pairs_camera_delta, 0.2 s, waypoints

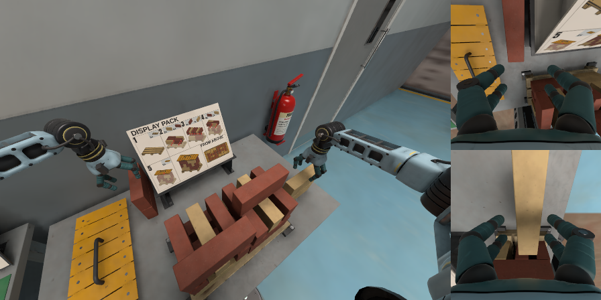R 363 94 679, 0 71 71, 56 59 -59, 66, tips 18 -41 131, 19 41 131, -19 41 131, -19 -41 131. L -360 100 540, 14 65 75, 87 -45 22, 66, tips 18 41 131, 19 -41 131, -19 -41 131, -19 41 131. Base. Camera 779, 0 -71 -71

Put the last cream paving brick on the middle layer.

R: position x=+0 y=+0 z=+0 grip=+1 index index_x=+0 index_y=+1 index_z=+0 middle middle_x=+0 middle_y=+0 middle_z=+0 ring ring_x=+0 ring_y=-1 ring_z=+0 | L: position x=-29 y=-50 z=+3 rotation rx=+5.2 ry=+7.0 rz=-6.6 grip=+1 index index_x=+0 index_y=+0 index_z=+0 middle middle_x=+0 middle_y=-1 middle_z=+0 ring ring_x=+0 ring_y=+0 ring_z=+0 | base forward=+0 left=+0 turn_left=+0.0
